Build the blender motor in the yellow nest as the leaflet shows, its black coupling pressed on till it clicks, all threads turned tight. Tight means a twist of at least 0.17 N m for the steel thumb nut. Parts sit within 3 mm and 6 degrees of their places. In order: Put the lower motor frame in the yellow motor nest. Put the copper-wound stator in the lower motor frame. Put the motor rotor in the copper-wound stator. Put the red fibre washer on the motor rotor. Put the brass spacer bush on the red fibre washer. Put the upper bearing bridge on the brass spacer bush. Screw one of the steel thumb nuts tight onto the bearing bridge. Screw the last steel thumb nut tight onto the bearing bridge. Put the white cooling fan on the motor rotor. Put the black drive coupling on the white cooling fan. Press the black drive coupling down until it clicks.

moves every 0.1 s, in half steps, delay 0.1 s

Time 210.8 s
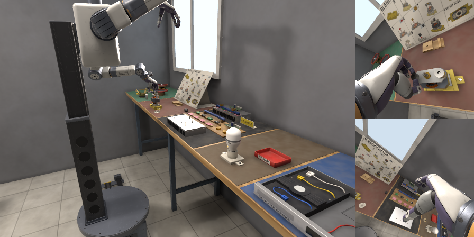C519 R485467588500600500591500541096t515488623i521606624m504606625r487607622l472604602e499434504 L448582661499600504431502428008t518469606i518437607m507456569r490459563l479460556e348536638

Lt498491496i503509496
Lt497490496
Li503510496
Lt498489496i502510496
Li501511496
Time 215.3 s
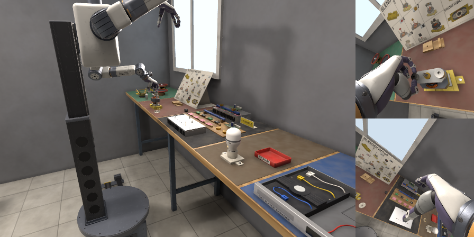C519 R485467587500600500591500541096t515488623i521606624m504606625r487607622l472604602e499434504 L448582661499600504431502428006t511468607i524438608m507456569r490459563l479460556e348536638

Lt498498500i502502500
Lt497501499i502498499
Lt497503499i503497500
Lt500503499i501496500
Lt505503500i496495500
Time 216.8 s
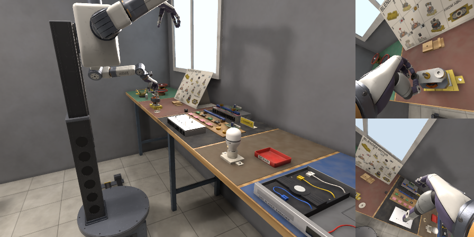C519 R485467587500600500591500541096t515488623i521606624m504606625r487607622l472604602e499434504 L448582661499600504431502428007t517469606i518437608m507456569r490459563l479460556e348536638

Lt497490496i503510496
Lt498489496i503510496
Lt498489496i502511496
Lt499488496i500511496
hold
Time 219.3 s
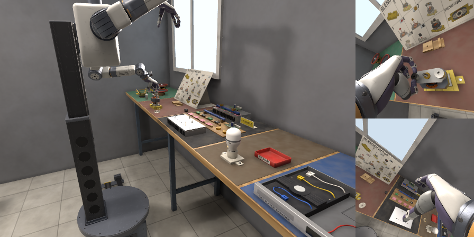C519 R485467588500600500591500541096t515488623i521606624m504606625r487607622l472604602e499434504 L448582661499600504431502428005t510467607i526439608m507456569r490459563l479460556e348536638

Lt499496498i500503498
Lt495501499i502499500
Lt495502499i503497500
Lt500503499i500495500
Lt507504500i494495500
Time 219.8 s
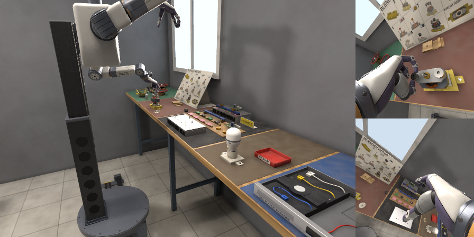C519 R485467588500600500591500541096t515488623i521606624m504606625r487607622l472604602e499434504 L448583661499600504431502428005t505467606i530439607m507456569r490459563l479460556e348536638

Lt511503500i490496500
Lt510502500i490497500
Lt499500500i501500500m500500501
Lt501503500i497499500m500501505r500500502l500500502
Li498499500r500501503
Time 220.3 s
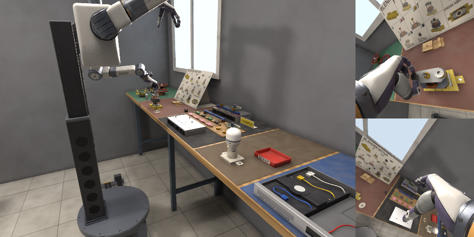C519 R485467588500600500591500541096t515488623i521606624m504606625r487607622l472604602e499434504 L448583661499600504431502428012t516471606i520433608m507456569r490459563l479460556e348536638

Lt503502501r500500502
Lt502496501i499505500r500500501l500501502
Li499505500r500500501
Lt501496500i500505500l500501501
Lt500499500i499500500
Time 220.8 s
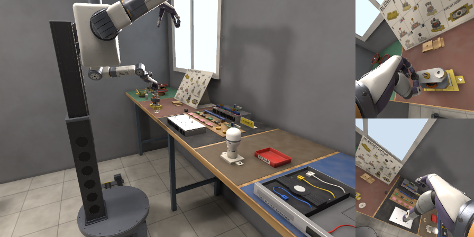C519 R485467588500600500591500541096t515488623i521606624m504606625r487607622l472604602e499434504 L448583661499600504431502428009t517471607i518436608m507457574r490459566l479460560e348536638

Lt500500499i500502499r500500499l500500499
Lt500497498i501505498m500500497r500500497l500500497
Lt500495497i501507497l501500497
Lm500500497r500500497
Lt500494498i501507497m500500497r500500497l501499498
Lm500500497l501500498
Lm500500497r500500497l500500498
Lm500500497r500500497l500500498
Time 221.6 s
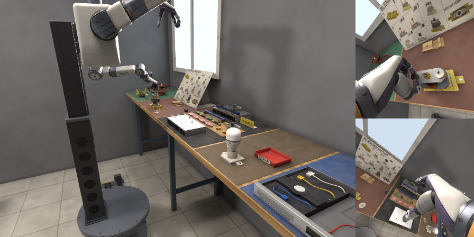C519 R485467588500600500591500541096t515488623i521606624m504606625r487607622l472604602e499434504 L448583661499600504431502428007t517469606i518437607m507457569r490460561l479460555e348536638

hold
Lm500500497r500499497l500499498
hold
hold
Lm500499498r499499499l500499499
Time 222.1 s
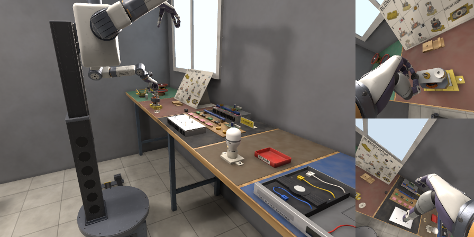C519 R485467588500600500591500541096t515488623i521606624m504606625r487607622l472604602e499434504 L448583661499600504431502428007t517469606i518437608m507457564r491459557l479459552e348536638

hold
hold
Lt501494498m500499500r500498499
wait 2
Lt501496498i501503498m500501501r500501501l500500501
Lt500502500i500496500m500501502r500502502l500500502
Lt500503500i500495500m500501503r500501503l500501502
Ll501501502
Lt501501500i499498500m500500502r500500502
Lm500500502l501500502
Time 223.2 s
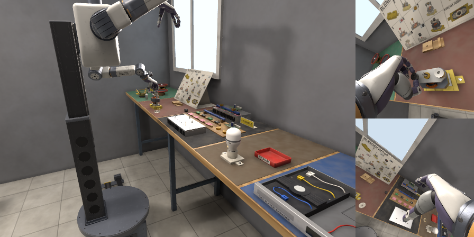C519 R485467588500600500591500541096t515488623i521606624m504606625r487607622l472604602e499434504 L448583661499600504431502428013t518472606i518433607m507456566r490458559l478459554e348536638

Li500501500r500501502
Lt501496499i501505499
Lt500492498i501509498m500500501
Lt500490497i501511497
Lt498491497i502509497m500500501r500500501l500500501
hold
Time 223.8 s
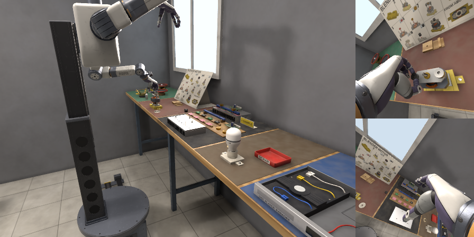C519 R485467588500600500591500541096t515488623i521606624m504606625r487607622l472604602e499434504 L448583661499600504431502428008t519469606i518437607m507456568r490459561l479459556e348536638

Lt497491496i502509496
Lt497491496i503510496
Lt496490496m500500501
Lt495489496i503510496
Li503511496
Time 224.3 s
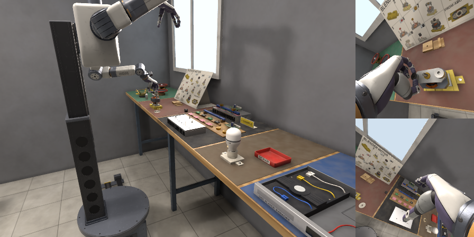C519 R485467588500600500591500541096t515488623i521606624m504606625r487607622l472604602e499434504 L448582661499600504431502428007t515469607i521437608m507456569r490459562l479459556e348536638

Lt496488496
hold
Lt499491497i498508496
Lt497497498i501502498
Lt493501499i503498499
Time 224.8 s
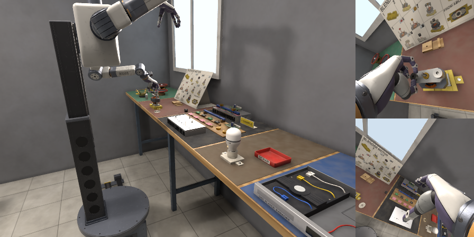C519 R485467587500600500591500541096t515488623i521606624m504606625r487607622l472604602e499434504 L448582660499600504431502428003t511466607i528441608m507456570r490459562l479459556e348536638

Lt494502500i503496500
Lt500503500i499495501
Lt507504500i493495500
Lt511503500i489496500
Lt501500500i499500500
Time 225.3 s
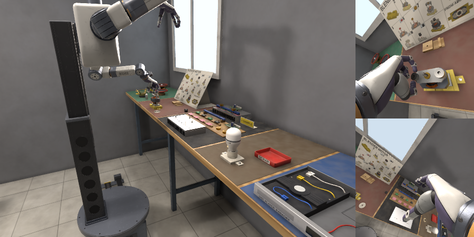C519 R485467588500600500591500541096t515488623i521606624m504606625r487607622l472604602e499434504 L448583661499600504431502428010t510470606i525434608m507456570r490459562l479459556e348536638

Lt499500500i500500501m500500501
Lt504503500i497499500m500500504r500501503l500500501
Li494498500m500500504l500500502
Lt505495500i495505500r500500503l500502503
L500498500t502495500i498505500
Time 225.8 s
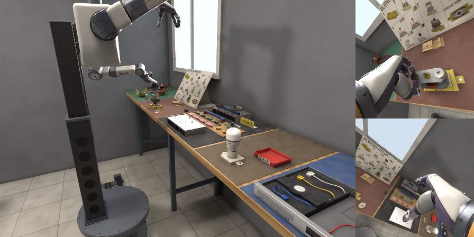C519 R485467588500600500591500541096t515488623i521606624m504606625r487607622l472604602e499434504 L448583661499600504431502428014t516473606i519433608m507456573r490460565l478460558e348536638

Li500505500
L502498501t501498499i501504498
L502498501500502500500t501491495i502511494m500500498r500500498l501499498
L501498498500510500500t502483491i503517490m500500497r500500497
L501498498500518500500t502482490i504517489m500500497l501499497
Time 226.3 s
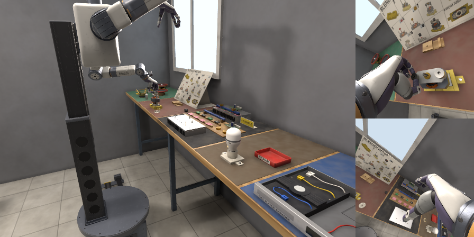C519 R485467588500600500591500541096t515488623i521606624m504606625r487607622l472604602e499434504 L448583661499600504430502428007t518469606i518438608m507456573r490460565l479461559e348536638

L501498498498522499500t502480489i503519488m500500497r500500497
L501498498498524499500t501480489m500500497r500500497l500500498
L500498500500524500500m500500497r500500497l500500498
L501498498500524500500i504520488m500500497r500500497l500500498
L501498498500524500500
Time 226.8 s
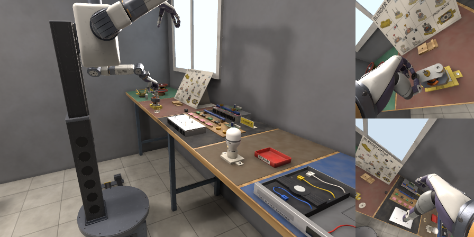C519 R485467588500600500591500541096t515488623i521606624m504606625r487607622l472604602e499434504 L448582661499600504418502443007t520469607i518437608m507456568r490460560l479460555e345531643

L501498498500522500500t499481489i504519488m500500497r500499497l500499498
L501500498500518500500
L501500498500512500500t499482490i504518489m500499497l500499498
L498500499500510500500r499499499l500499498
L500500500500508500500t498483490
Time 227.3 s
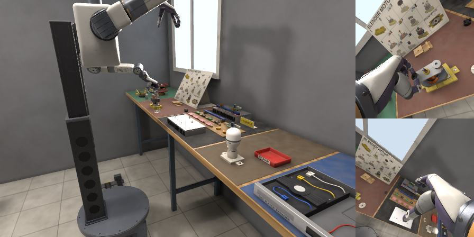C519 R485467588500600500591500541096t515488623i521606624m504606625r487607622l472604602e499434504 L448582661500600504411501455007t520469607i518438609m507455563r491459557l478459552e344525647

L501500498500508500500r499499499
L501498498500508500500t498483491r500499499
L498498499500510500500
L498500499498510499500
L500500500500510500500
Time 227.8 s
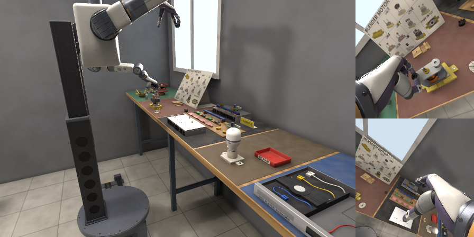C519 R485467588500600500591500541096t515488623i521606624m504606625r487607622l472604602e499434504 L448582661500600504408501461007t520469607i518438609m507455563r490457556l478458551e343522649

L501500498500508500500t497484491i504517490
L498498499500508500500
L498498499500508500500
L500500500500510500500
L500500500501510498500
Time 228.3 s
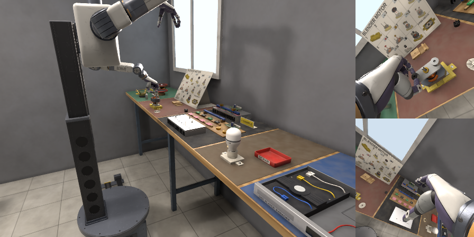C519 R485467588500600500591500541096t515488623i521606624m504606625r487607622l472604602e499434504 L448582661500600504406501467007t520469607i518438609m507455563r490457556l478458551e343520651

L498498499501510498500
L498498499500508500500t497485491
L500500500500508500500
L500500500500510500500
L498498499500510500500
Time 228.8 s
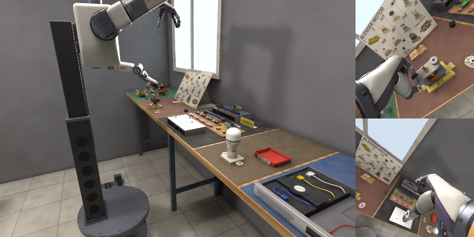C519 R485467588500600500591500541096t515488623i521606624m504606625r487607622l472604602e499434504 L448582661501600504404502473007t520469607i518438609m507455563r490457556l478458551e343517653

L498498499500510500500
L500498500500508500500
L500498500500508500500t496485491
L498498499500508500500
L498498499500512500500
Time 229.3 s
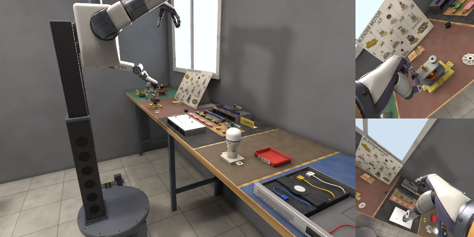C519 R485467588500600500591500541096t515488623i521606624m504606625r487607622l472604602e499434504 L448582661501600504402502480007t520469607i518438609m507455563r490457556l478458551e344514655

L498498499500516500500
L498498499500522500500
L498498499500524500500
L498498499500524500500
L498498499498518499500
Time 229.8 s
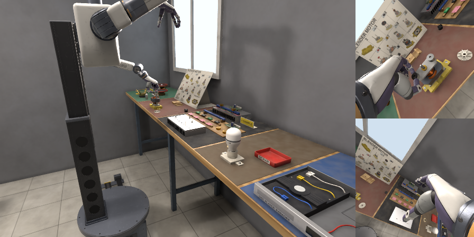C519 R485467588500600500591500541096t515488623i521606624m504606625r487607622l472604602e499434504 L448582661501600504400502494007t520469607i518437609m507455563r490457556l478458551e345509659

L498498499500514500500
L498498499500510500500t496485492i504518489
L498498499500510500500
L498498499500510500500
L498498499500510500500
